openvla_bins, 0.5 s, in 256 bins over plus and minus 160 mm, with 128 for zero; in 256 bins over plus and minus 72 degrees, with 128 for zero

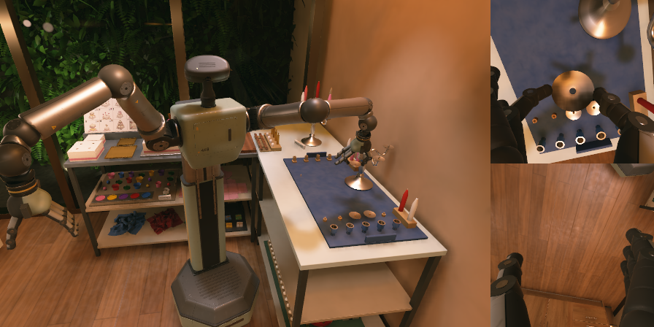R -551 196 789, -1 88 48, 89 -21 40, 126, tips 0 -75 145, 23 74 147, 0 74 147, -23 74 147. L 542 -5 1420, 3 74 67, 98 11 -16, 51, tips 0 36 145, 23 -90 138, 0 -33 146, -23 -91 138. Base. Camera 914, 1 -88 -48

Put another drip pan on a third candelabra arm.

128 128 128 128 128 128 255 128 128 128 128 128 128 128 128 128 128 128 128 116 60 177 128 104 115 73 128 128 128 128 128 128 128 128 128 128 128 128 128 128 128
